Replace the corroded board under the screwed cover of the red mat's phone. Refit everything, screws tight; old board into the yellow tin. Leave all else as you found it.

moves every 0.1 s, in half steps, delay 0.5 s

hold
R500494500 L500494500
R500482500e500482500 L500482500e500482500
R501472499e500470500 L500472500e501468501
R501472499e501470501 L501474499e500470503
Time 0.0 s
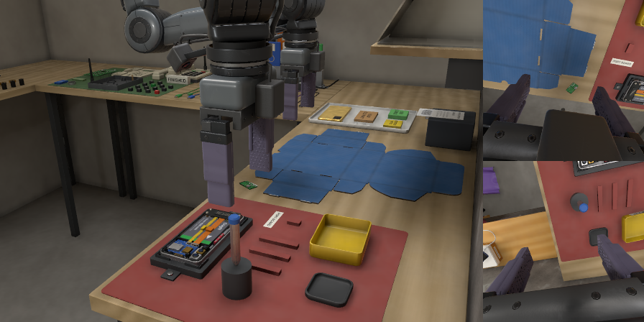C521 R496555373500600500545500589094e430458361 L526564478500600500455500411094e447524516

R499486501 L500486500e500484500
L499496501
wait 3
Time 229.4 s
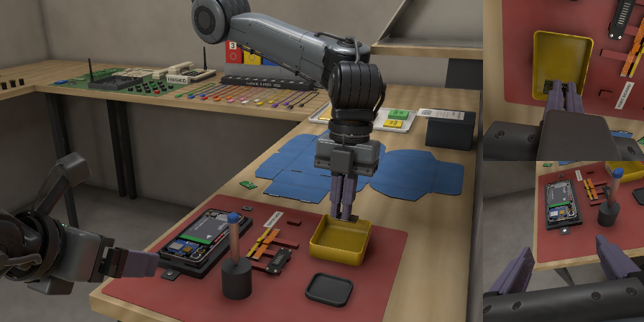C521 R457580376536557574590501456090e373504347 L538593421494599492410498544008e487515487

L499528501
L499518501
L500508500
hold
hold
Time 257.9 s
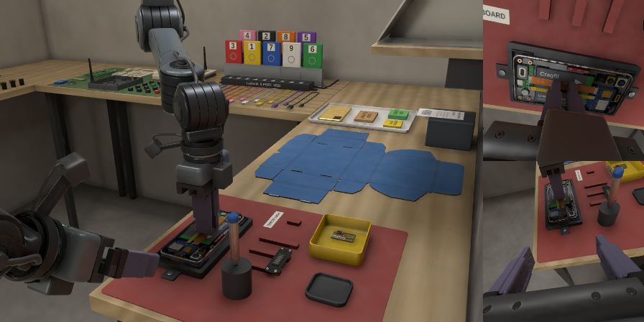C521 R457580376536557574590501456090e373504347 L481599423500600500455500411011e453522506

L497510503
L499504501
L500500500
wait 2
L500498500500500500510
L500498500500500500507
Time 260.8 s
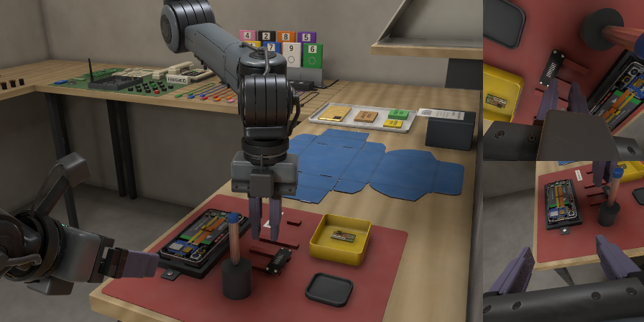C521 R457580376536557574590501455090e373504347 L506593406500600500403500525018e471520486

hold
hold
hold
hold
L500514500
L497530500
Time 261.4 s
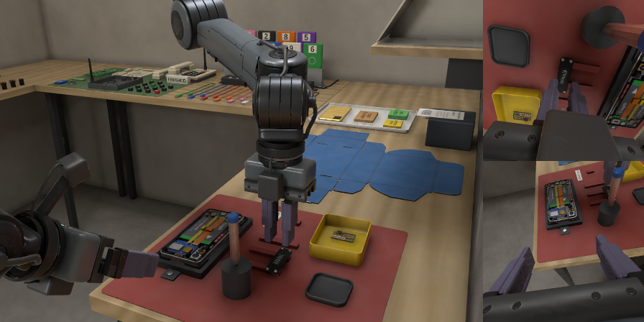C521 R457580376536557574590501456090e373504347 L510593403500600500411500545018e477517481

L499536499
L500534500
L501526501
L500518500
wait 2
L500502500500498500482
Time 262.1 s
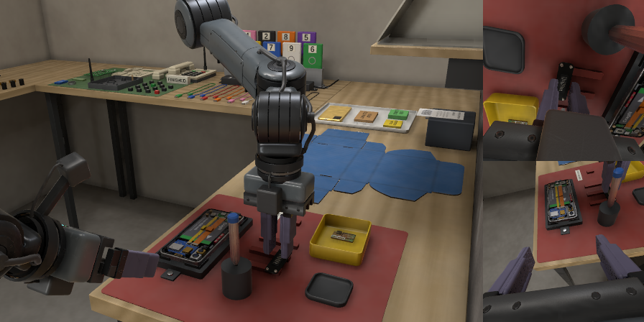C521 R457580376536557574590501456090e373504347 L510599403500600500411500545018e479516481

hold
hold
hold
hold
hold
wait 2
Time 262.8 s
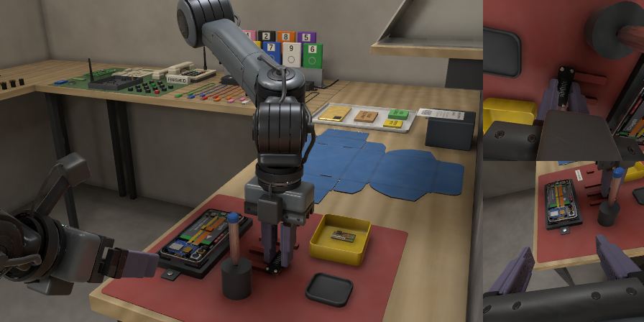C521 R457580376536557574590501456090e373504347 L510602403500600500410500544018e480516480

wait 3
L497482503
L494464506500496500500
L486462520500474500500
L475472537500448500500
L463486551500430500500
L460494557500422500500
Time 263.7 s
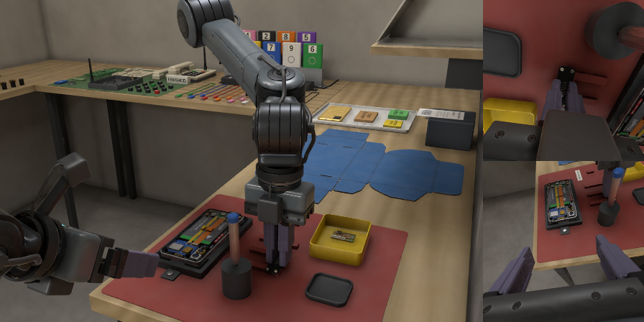C521 R457580376536557574590501456090e373504347 L510602403500600500410500544011e480516480

L459498558500420500500
L459498558500418500500
L458498559501418501500
L458500557501422501500
L460500554500424500500
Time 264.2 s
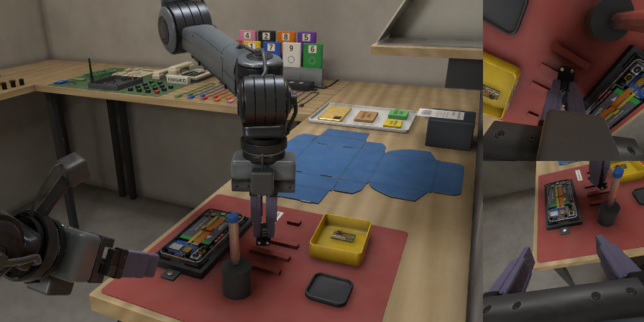C521 R457580376536557574590501456090e373504347 L503594412500600500400500503011e469521490

L465498549500430500500
L473498538500448500500
L483500523500468500500
L492500511501484501500
L497500503
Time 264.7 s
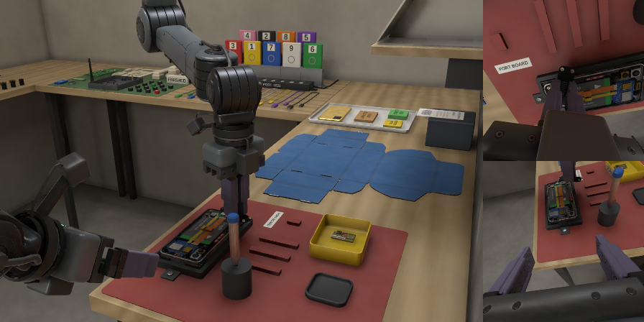C521 R457580376536557574590501456090e373504347 L492593428499600500427499432011e454522507

L501500499501500499500
hold
hold
hold
hold
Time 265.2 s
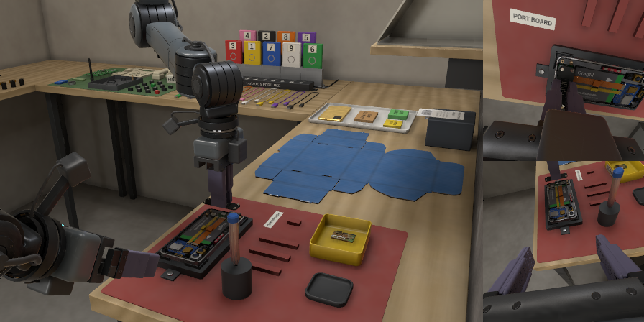C521 R457580376536557574590501456090e373504347 L486593436499600500456499410011e448521516

L500502500
L503504500
hold
hold
hold
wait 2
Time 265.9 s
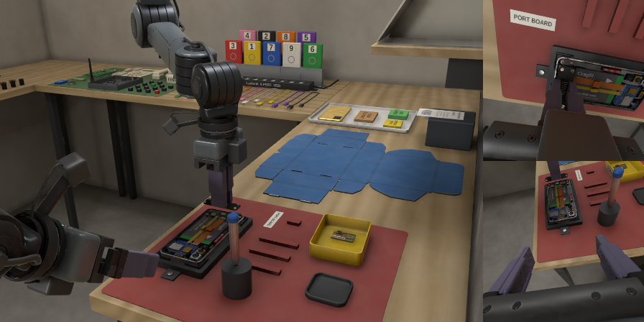C521 R457580376536557574590501456090e373504347 L487593435500600500456500410011e449521516

L500514500
L500526500
L499524501
L499518501
L497514503
L497510503
L496512504
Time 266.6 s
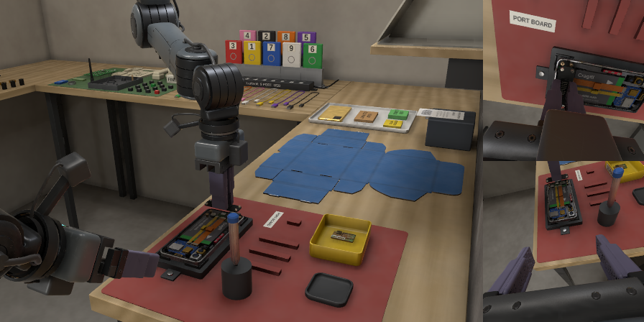C521 R457580376536557574590501456090e373504347 L487595435500600500456500410011e449521515

L496516504
hold
hold
L497508503
L500502500
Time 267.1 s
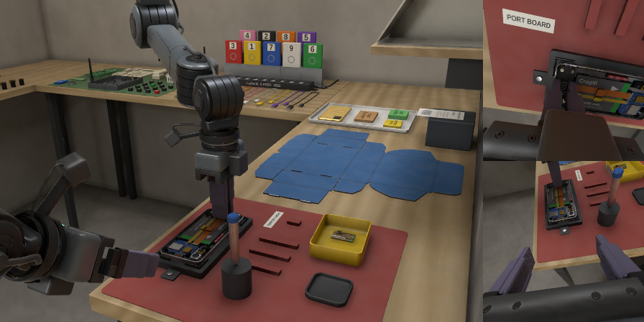C521 R457580376536557574590501456090e373504347 L487599435500600500456500410011e449521515

L500500500
hold
hold
L500500500500500500510
L500500500500500500507
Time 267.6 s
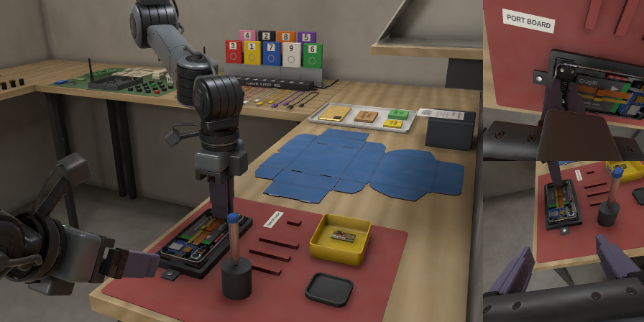C521 R457580376536557574590501456090e373504347 L487599435500600500456500410011e449521515

hold
hold
hold
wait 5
L500492500
L497478500500504500500
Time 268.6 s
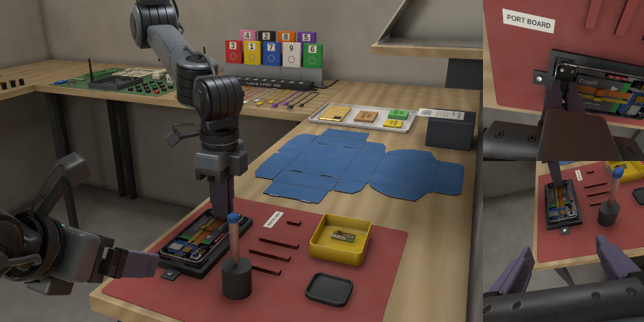C521 R457580376536557574590501456090e373504347 L487599435500600500456500410011e449521515

L494474500500522500500
L496486501500548500500
L496494501500568500500
L496498501500576500500
L493498501500578500500
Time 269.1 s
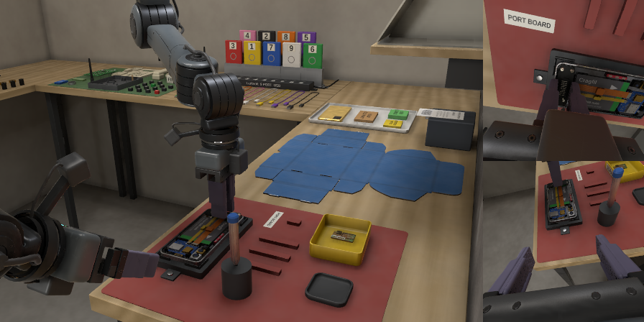C521 R457580376536557574590501456090e373504347 L487597435500600500455500411018e449521515

L492500500499578501500
L492500500499578501500
L493500501500578500500
L493498501499576499500
L493498501500576500500
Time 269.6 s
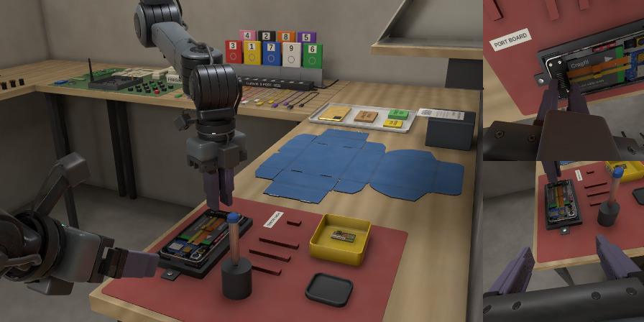C521 R457580376536557574590501456090e373504347 L486594436500600500419500441018e451521517

L492500503500578500500
L492500500499578501500
L492500503500578503500
L492500503501576501500
L492500500500576500500
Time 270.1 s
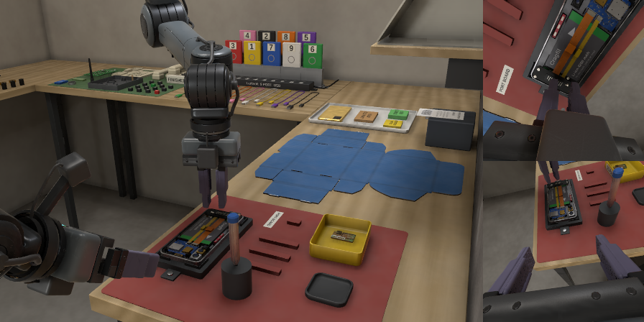C521 R457580376536557574590501456090e373504347 L483594436500600499402500521018e454521519

L493498501499578501500e535500490
L492500503499576501500
L494500503500570500500
L493500501501558501500
L494500500501540501500
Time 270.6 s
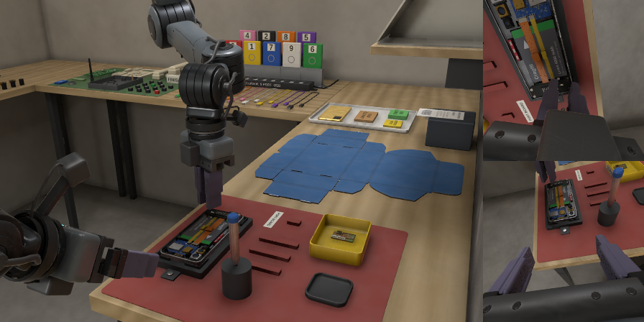C521 R457580376536557574590501456090e373504347 L481594437499600500443500582018e458521517

L497500500500522500500
L499500501500510500500
hold
hold
hold
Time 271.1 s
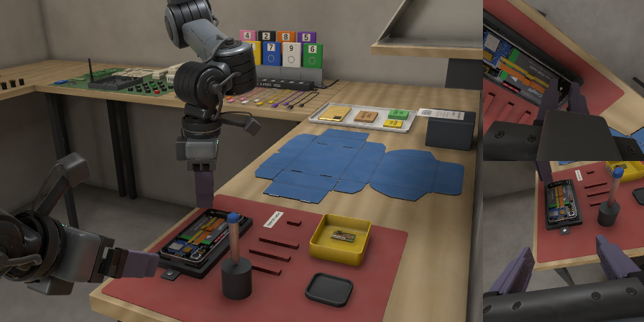C521 R457580376536557574590501456090e373504347 L479594437498600500501500600018e468521515

hold
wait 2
L500514500500498500492
L500526500
L501524501
L500516500
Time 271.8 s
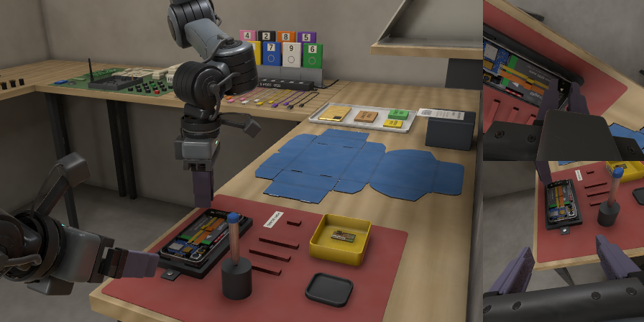C521 R457580376536557574590501456090e373504347 L479594437498600500512500599018e470521514

L500508500
hold
hold
hold
hold
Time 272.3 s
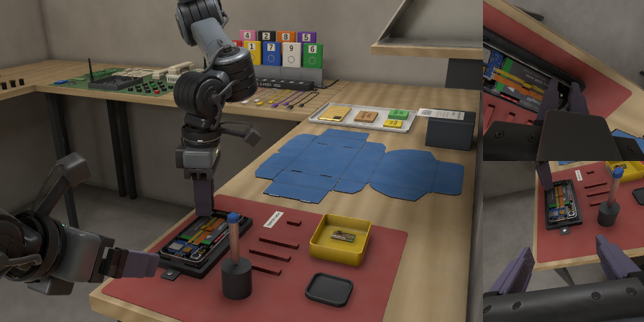C521 R457580376536557574590501456090e373504347 L479598437498600500511500599018e474520515

L500500500500500500497
hold
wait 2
L500500500500500500497
hold
hold
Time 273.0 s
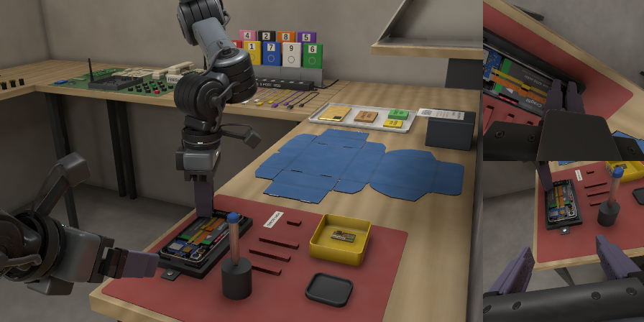C521 R457580376536557574590501456090e373504347 L479599437498600500511500599010e475519516

L500500500500500500506
hold
hold
hold
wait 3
L500486503500498500500
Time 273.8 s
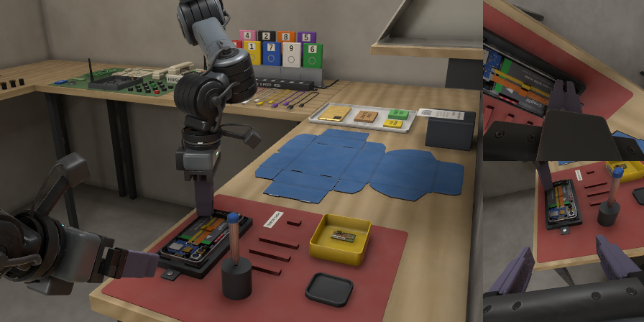C521 R457580376536557574590501456090e373504347 L479599437498600500511500599004e475519516

L503474506500492500500
L507478516500470500500
L514490525500446500500
L517498534500432500500e450500533
L520500537500424500500
L520500540500420500500
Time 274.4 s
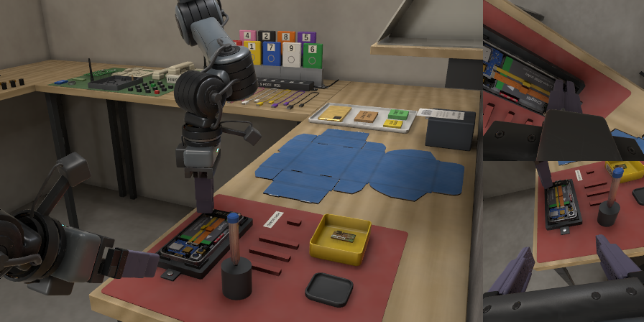C521 R457580376536557574590501456090e373504347 L479596438498600500509500600004e474519516

L523500540500420500500
L520502537501422499500
L517508531501428499500
L513528521500452500500
L508544514499480499500
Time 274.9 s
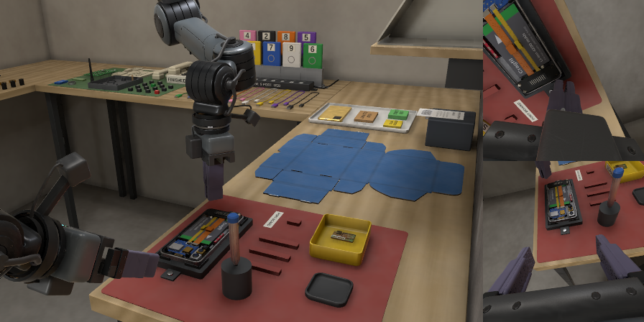C521 R457580376536557574590501456090e373504347 L483594446498600499452500588004e461520523

L506538506499494499500
L503522503
L499512499
L499508499
L500504500
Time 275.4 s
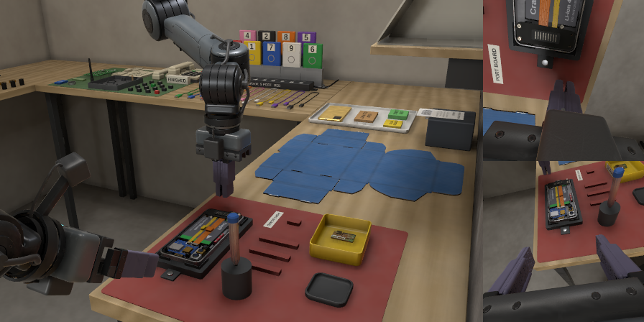C521 R457580376536557574590501456090e373504347 L487599454499600498411500545004e454518530

hold
hold
hold
hold
hold
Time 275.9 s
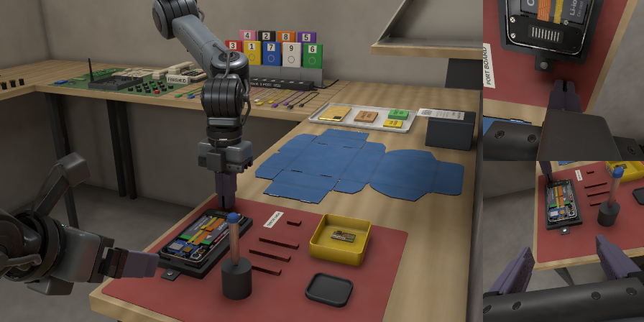C521 R457580376536557574590501456090e373504347 L488604455499600498410500544004e459517532

hold
hold
hold
hold
hold
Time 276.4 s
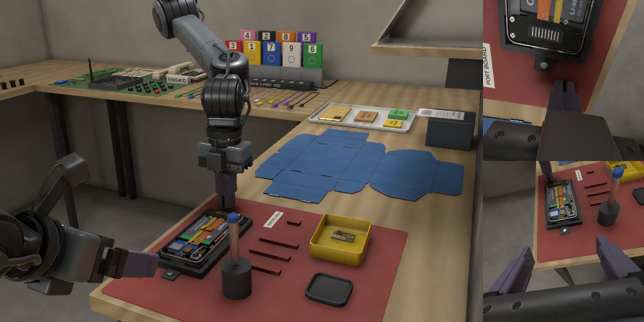C521 R457580376536557574590501456090e373504347 L488604455499600498410500544004e459517532

L500500500500500500510
L500500500500500500505
L500494500
L500480500
L499468496
L496464487
L490468470
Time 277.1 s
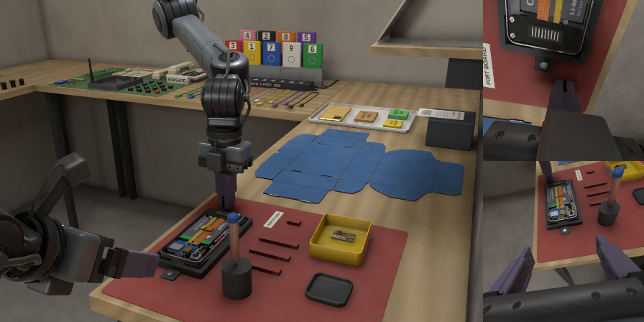C521 R457580376536557574590501456090e373504347 L488604455499600498410500544004e459517532

L480480443501500499500
L475490424500500497500
L473496419
L475500429499500499500
L483508452499500499500
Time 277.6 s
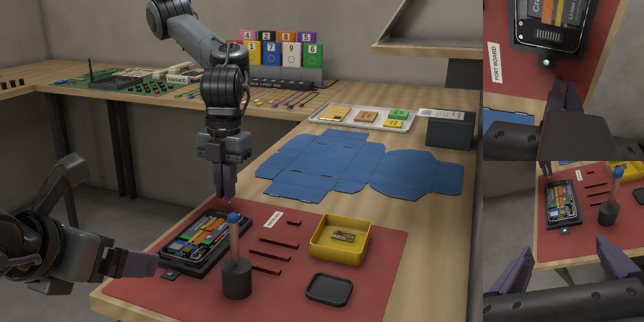C521 R457580376536557574590501456090e373504347 L488599454499600498410500544008e455518531

L493512476
hold
L499502499
hold
hold
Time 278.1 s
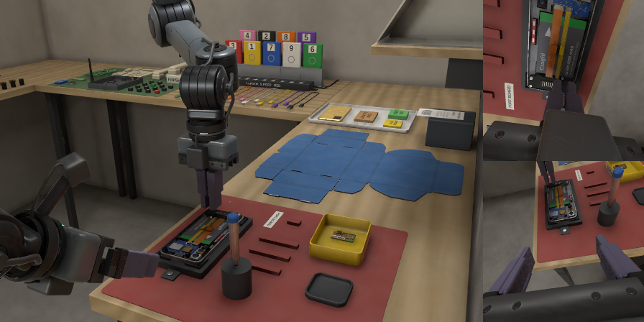C521 R457580376536557574590501456090e373504347 L482595436501600498410502544008e459521519

hold
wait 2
L500506500
L500514500
L500512500
L500506500
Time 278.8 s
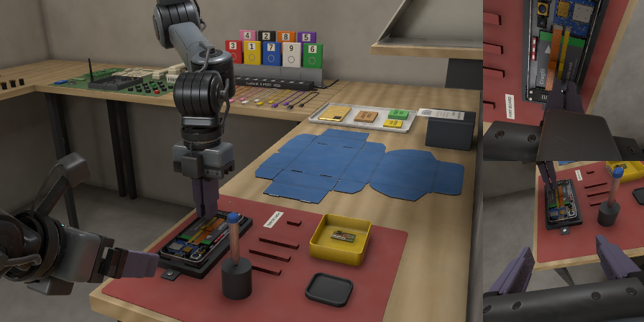C521 R457580376536557574590501456090e373504347 L480597431501600497410502544008e461521517

hold
L500502500
L500502500
L500502500
L500502500
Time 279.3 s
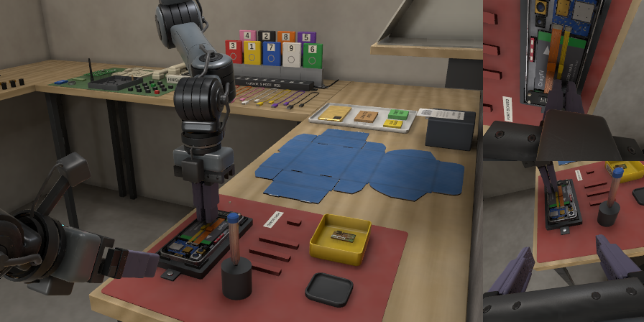C521 R457580376536557574590501456090e373504347 L480599432501600497410502544008e462521517

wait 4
L500502500500500500503
L500502500500500500503
L500502500500500500503
L500502500500500500503
L500502500500500500496
hold
hold
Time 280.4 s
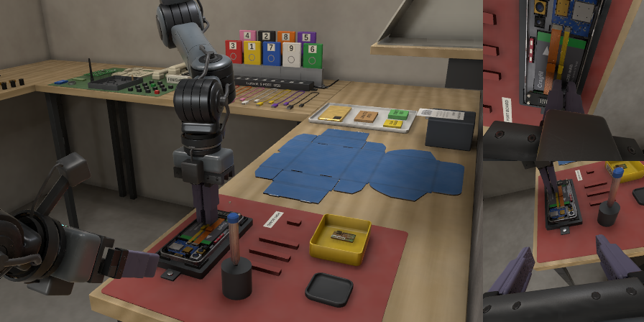C521 R457580376536557574590501456090e373504347 L480599432501600497410502544008e463521517

hold
hold
hold
hold
hold
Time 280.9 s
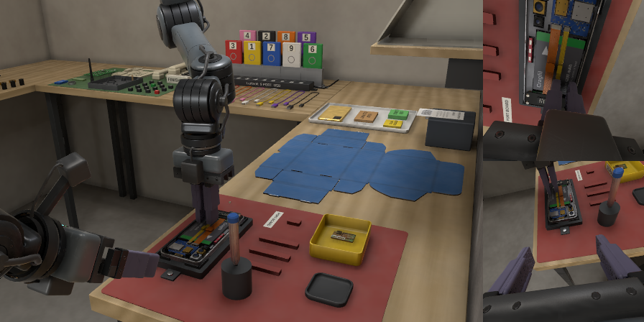C521 R457580376536557574590501456090e373504347 L480599432501600497410502544011e463521517

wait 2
L500498500
L500496500
L500490500
L500486500
L499482499
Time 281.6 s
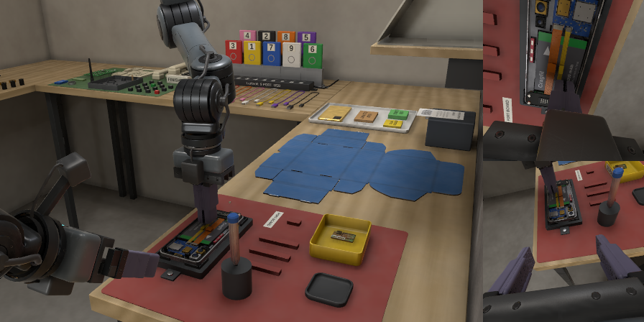C521 R457580376536557574590501456090e373504347 L480599431502600497410503544003e463521517

L499480499
L500486500
hold
hold
hold
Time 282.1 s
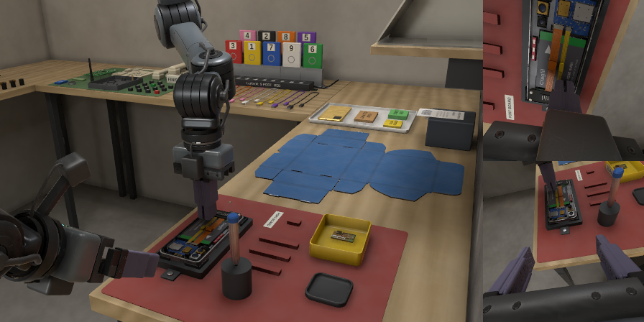C521 R457580376536557574590501456090e373504347 L480597432501600497410502544003e462521517

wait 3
L499500496494500503540
L499500490486500506540
L497498483476500513540
L496496479469500517540
L494494475465500518540
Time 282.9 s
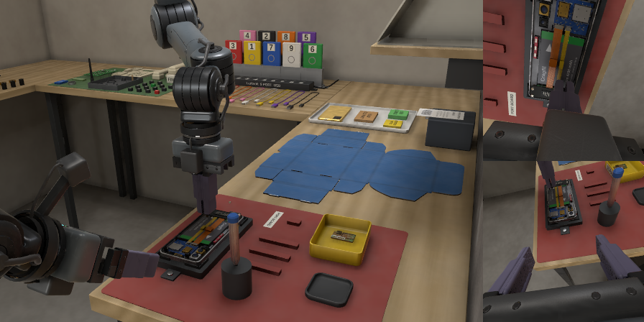C521 R457580376536557574590501456090e373504347 L480594431501600497410502544003e460521517

L496494473463502520540
L497494472463502520540
L496494473463500520540
L497494477463500520531
L497496480467500518500
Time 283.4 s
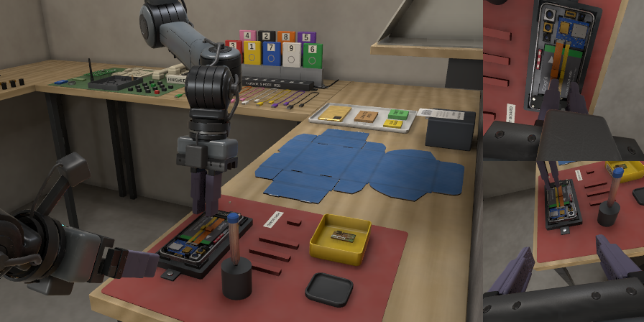C521 R457580376536557574590501456090e373504347 L479594427491597477410502544023e454521518

L499500484476500513500
L500504489484500507500
L500512494
L500518497
L499512499
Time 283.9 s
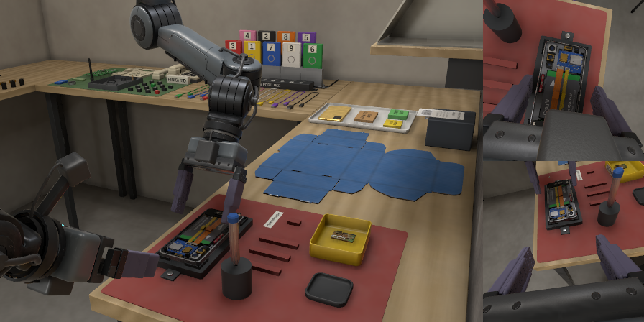C521 R457580376536557574590501456090e373504347 L478592421475582448410501544088e450521516

hold
hold
hold
hold
hold
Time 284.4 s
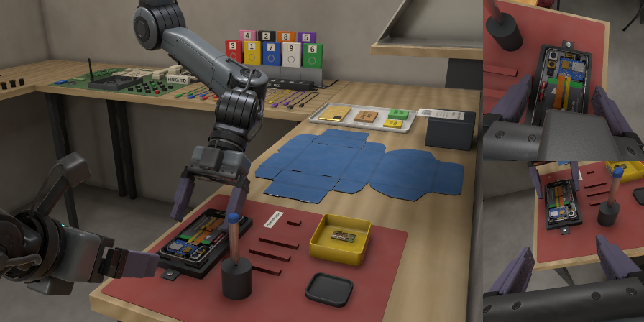C521 R457580376536557574590501456090e373504347 L478595418470573439410500544090e452522515

hold
L500504500
L500510500
L500510500
L500510500
L500510500
L500508500
hold
L500502500
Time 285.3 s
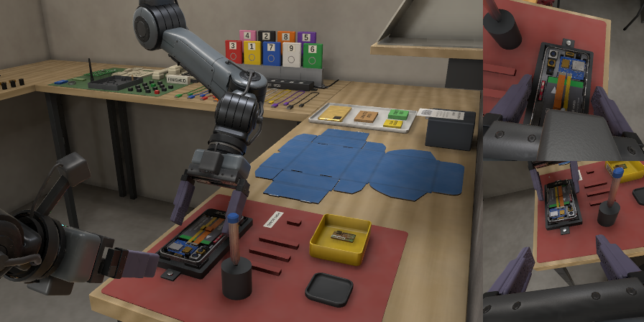C521 R457580376536557574590501456090e373504347 L478596418470573439410501544090e452522514

hold
hold
L501500501500500500497
hold
hold
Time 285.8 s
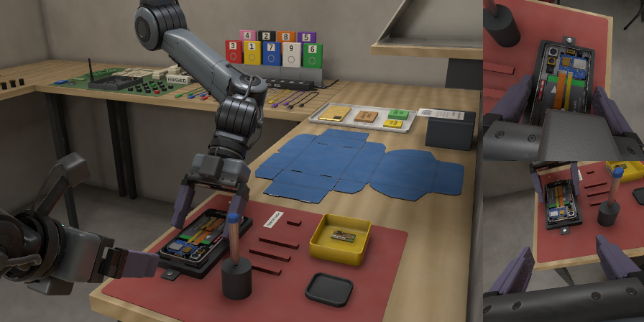C521 R457580376536557574590501456090e373504347 L478598418470573439410501544090e452522514

hold
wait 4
L499500499500500500497
hold
L500500500500500500497
hold
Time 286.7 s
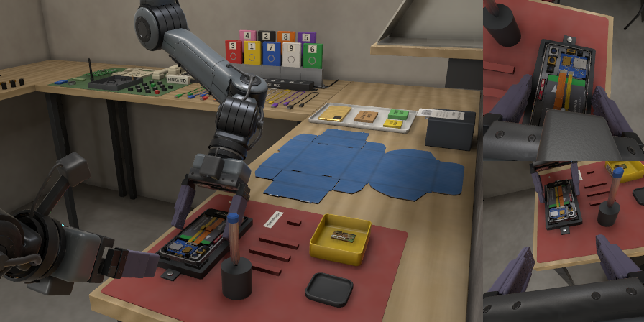C521 R457580376536557574590501456090e373504347 L478598418470573439410501544087e452522514

L500500500500500500497
hold
L500500500500500500497
hold
L500500500500500500497
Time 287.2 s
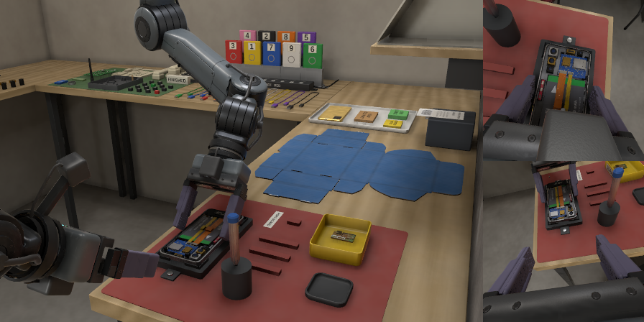C521 R457580376536557574590501456090e373504347 L478598418470573439410501544081e452522514

hold
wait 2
L500500500500500500490
hold
hold
L500494500
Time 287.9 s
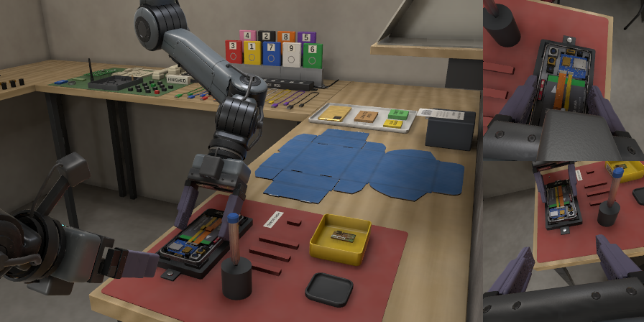C521 R457580376536557574590501456090e373504347 L478598418470573439410501544076e452522514

L500488500
L500484500
L500482500
L500478500
L500478500e493500499
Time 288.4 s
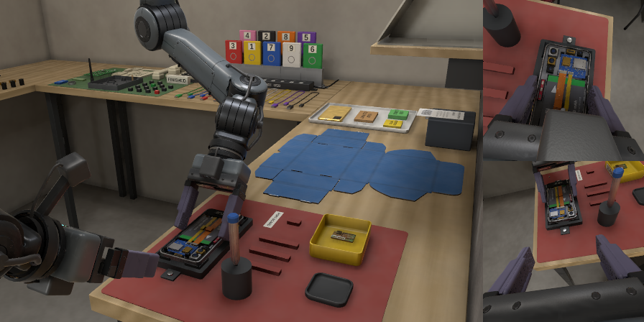C521 R457580376536557574590501456090e373504347 L478598418470573439410501544076e452522514

L501486501
hold
L500500500
hold
hold
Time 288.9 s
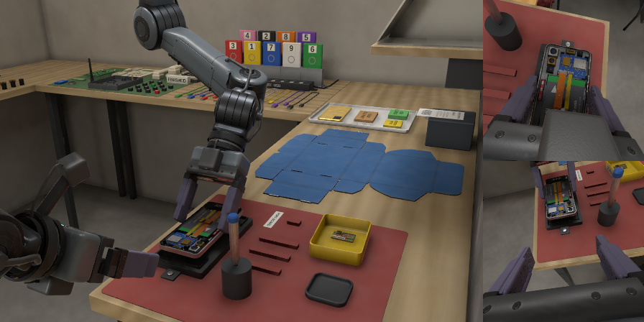C521 R457580376536557574590501456090e373504347 L478594418470573439410501544076e451522515

L500498500503500500500
L500496500506500497500
L500492497510500496500
L500490500514500494500
L501488501517500492500
L501486501518500490500
